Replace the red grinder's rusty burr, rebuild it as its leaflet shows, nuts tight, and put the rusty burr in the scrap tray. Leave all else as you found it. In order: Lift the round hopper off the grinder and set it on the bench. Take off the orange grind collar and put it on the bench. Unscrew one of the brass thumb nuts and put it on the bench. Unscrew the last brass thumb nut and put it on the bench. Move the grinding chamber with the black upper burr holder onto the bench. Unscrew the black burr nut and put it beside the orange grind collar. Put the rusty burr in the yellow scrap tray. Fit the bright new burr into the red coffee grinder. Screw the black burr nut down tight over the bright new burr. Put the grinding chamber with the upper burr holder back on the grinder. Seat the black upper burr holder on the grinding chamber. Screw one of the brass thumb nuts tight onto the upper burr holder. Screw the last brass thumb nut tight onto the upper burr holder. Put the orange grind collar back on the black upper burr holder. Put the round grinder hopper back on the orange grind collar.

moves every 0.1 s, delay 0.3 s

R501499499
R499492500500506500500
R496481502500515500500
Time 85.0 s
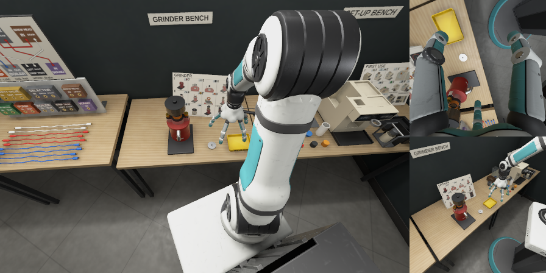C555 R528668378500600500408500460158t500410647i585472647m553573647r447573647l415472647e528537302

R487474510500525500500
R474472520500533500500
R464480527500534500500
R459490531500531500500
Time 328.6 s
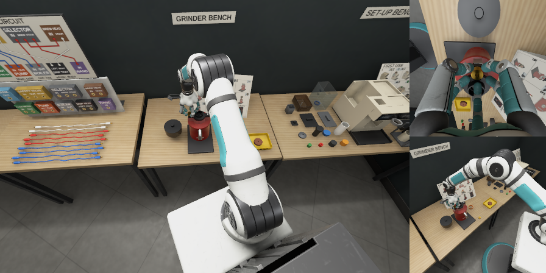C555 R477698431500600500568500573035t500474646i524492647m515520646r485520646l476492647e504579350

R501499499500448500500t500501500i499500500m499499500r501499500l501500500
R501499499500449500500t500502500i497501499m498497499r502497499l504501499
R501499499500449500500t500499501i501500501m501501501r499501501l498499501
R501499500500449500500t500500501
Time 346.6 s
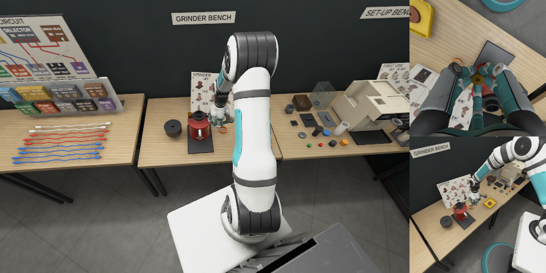C555 R517696411500600500405500530020t500483646i517495646m510514646r489515646l483495646e523560340

R481508532500472500500
R489512518501482500500
R497511506501490501500
R500506500
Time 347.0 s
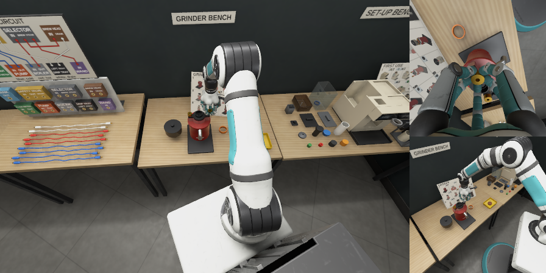C555 R506693429500600499404500472020t500483646i517495646m510515646r488515646l483495646e518569347

hold
hold
hold
R501500499501498500500
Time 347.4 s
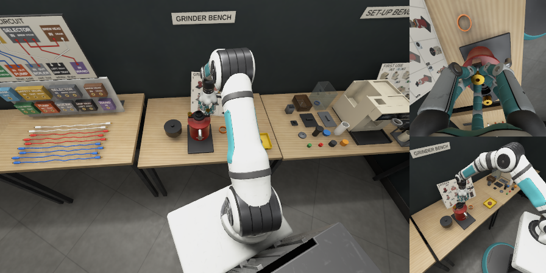C555 R504697432500600500409500459020t500483646i517495646m510515646r488515646l483495646e517575351

R501502499501495500500
R501504499500489500500
R501504499500481500500r510486491l513503493
R501503500500474500500
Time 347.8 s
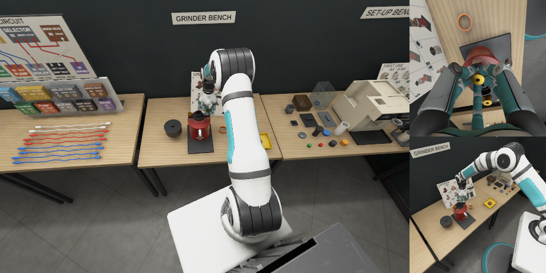C555 R504698432500600500409500458020t500483646i517495646m510515646r488515646l483495646e517574351

R501502500500468500500
R501502499500465500500
R501502499500464500500
R500502499500465500500
